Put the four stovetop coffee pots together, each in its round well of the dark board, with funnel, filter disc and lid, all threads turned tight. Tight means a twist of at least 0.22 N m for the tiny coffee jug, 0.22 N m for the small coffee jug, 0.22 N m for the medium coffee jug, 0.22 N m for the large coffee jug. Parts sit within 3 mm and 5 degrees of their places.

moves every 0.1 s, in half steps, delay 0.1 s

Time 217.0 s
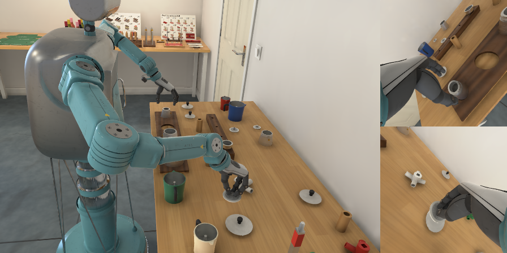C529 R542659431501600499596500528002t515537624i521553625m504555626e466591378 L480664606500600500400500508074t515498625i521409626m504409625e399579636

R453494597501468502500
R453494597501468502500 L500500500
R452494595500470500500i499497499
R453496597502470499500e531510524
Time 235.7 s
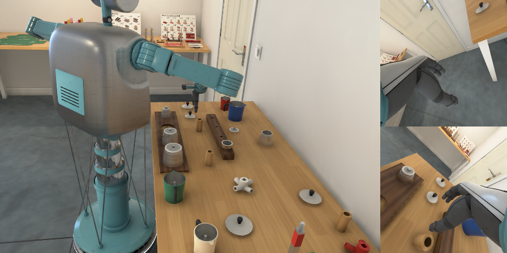C529 R521660588500600500499500600075t515502625i522591625m504591625e543593496 L390664666500600500425500434074t515498624i521409626m504409625e312579630

R603504455498524501500
R603506455500526500500
R603506453500526500500
R603506453499524498500
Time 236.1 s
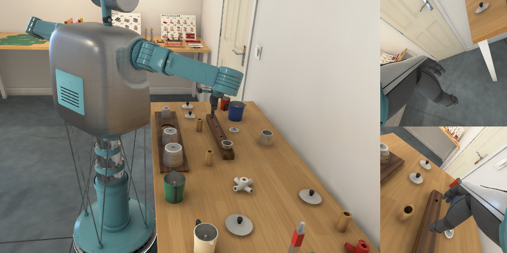C529 R547661577499600500520500598075t515502625i522591625m504591625e540587484 L390664666500600500425500434074t515498624i521409626m504409625e312579630

R603506455499524498500
R603506455500524500500
R603506455500524500500
R603508455499524498500
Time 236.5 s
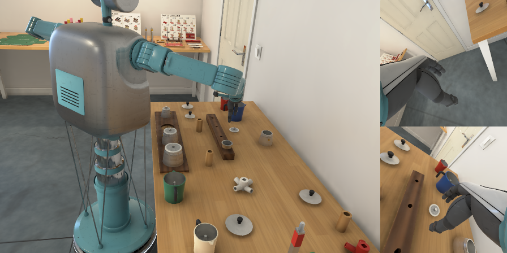C529 R566663568499600500535500594075t515502625i522591625m504591625e539586482 L390664666500600500425500434074t515498624i521409626m504409625e312579630

R603508455499524498500
R603508455500526500500e507502517
R601510455500526500500
R598510458499522498500
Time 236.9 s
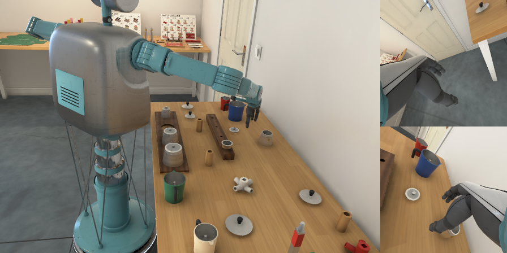C529 R589664558499600500552501585075t515502625i522591625m504591625e540587484 L390664666500600500425500434074t515498624i521409626m504409625e312579630

R573514466499516498500
R548512479499512498500
R524508488
hold
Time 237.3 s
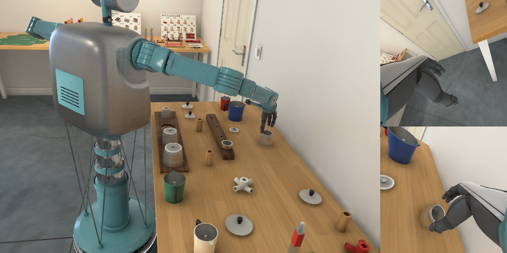C529 R606667551499600500563500577075t515502625i522591625m504591625e541590490 L390664666500600500425500434074t515498624i521409626m504409625e312579630

hold
hold
R500510500t500504500i500494500m500495500
R500522500
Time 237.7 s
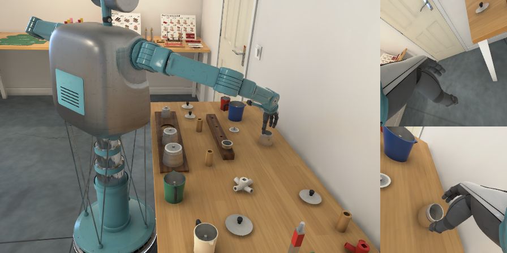C529 R606667550500600500563500577075t515502625i522591625m504591625e541590490 L390664666500600500425500434074t515498624i521409626m504409625e312579630

R501528502t500504500i500494500m500495500
R500526500t500504500i500494500m500495500
R500518500t500504500i500494500m500495500
R500512500t500504500i500495500m500495500
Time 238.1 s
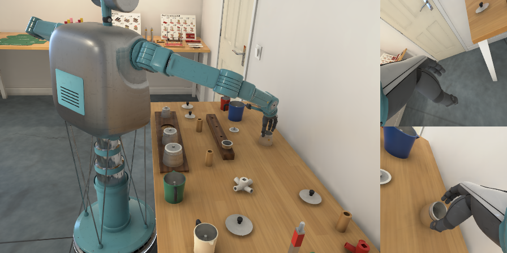C529 R606672550500600500563500577063t515506625i522584625m504585625e542593492 L390664666500600500425500434074t515498624i521409626m504409625e312579630

R500508500t500504500i500495500m500495500
Rt500504500i500495500m500495500
R500500500t500504500i500495500m500495500
Rt500504500i500495500m500495500
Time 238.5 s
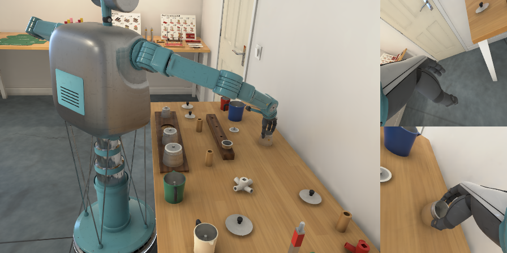C529 R606674551500600500563500578052t515511625i522577625m504579625e542594492 L390664666500600500425500434074t515498624i521409626m504409625e312579630

Rt500504500i499500500m500495500
Rt500499500m500498500
Rt500504500i500498500
Rt500509499i500494499m500498499
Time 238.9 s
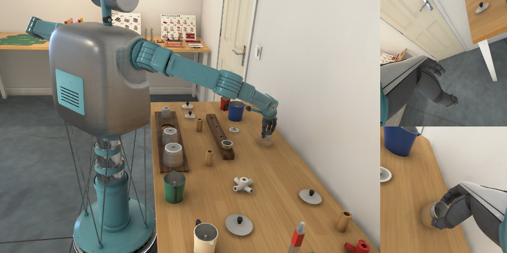C529 R606674551500600500563500577049t515512625i521576625m504575626e542594492 L390664666500600500425500434074t515498624i521409626m504409625e312579630

Rt501512499i500493499m500497499
hold
R500496500t501512499i500493499m500495499
R500482500
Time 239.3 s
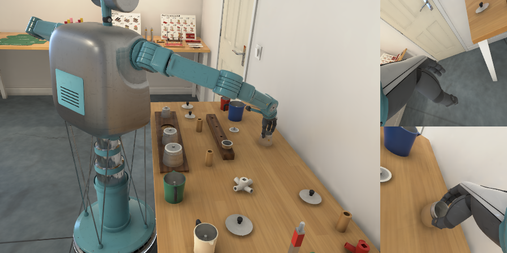C529 R606674550500600500563500577046t515514625i521574625m504575625e542593492 L390664666500600500425500434074t515498624i521409626m504409625e312579630

R494462502500498500500
R473438507500488500500
R449424510500478500500
R425432513500466500500
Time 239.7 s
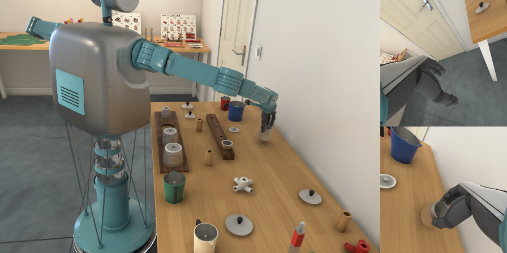C529 R601662552500600500557500582046t515514625i521574625m504574625e540587485 L391664666500600500425500434074t515498624i521409626m504409625e312579630

R405450518501458502500
R395466521501454502500
R391476520501452502500
R389484521501450502500
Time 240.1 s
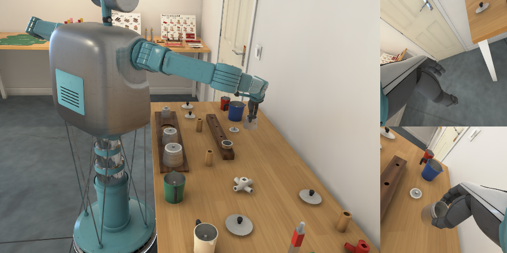C529 R582654555501600500531500595046t515514625i521574625m504574625e537582478 L390664666500600500425500434074t515498624i521409626m504409625e312579630

R389488521501450502500
R389492521501450502500
R388496523501448502500
R389500521498450501500
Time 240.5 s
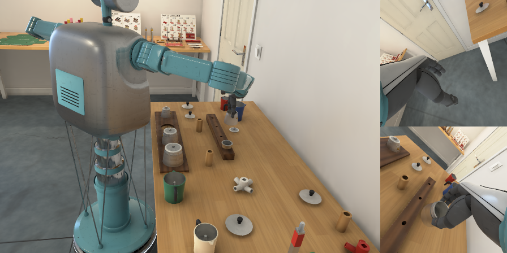C529 R558652559500600500495500600046t515514625i521574625m504574625e535580474 L390664666500600500425500434074t515498624i521409626m504409625e312579630

R389500521499450503500
R390502522501450502500
R390504522501450502500
R391506520501452502500
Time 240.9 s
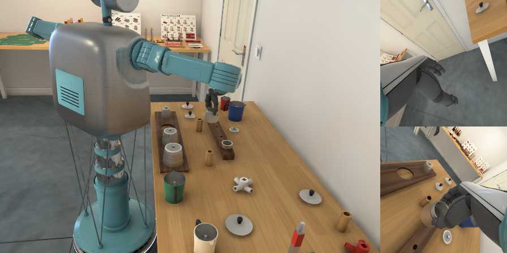C529 R534652564501600500458500591046t515514625i521574625m504574625e536581476 L390664666500600500425500434074t515498624i521409626m504409625e312579630

R391506520501452502500e520520542
R391510520500450500500
R393512521500452500500
R393518519499452503500
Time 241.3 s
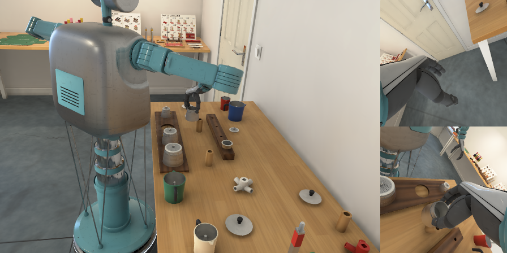C529 R508654568501600500425501566046t515514625i521574625m504574625e541588487 L390664666500600500425500434074t515498624i521409626m504409625e312579630

R395524519501454502500
R401538519500456500500e513544588
R413550517500462500500
R445550511500476500500
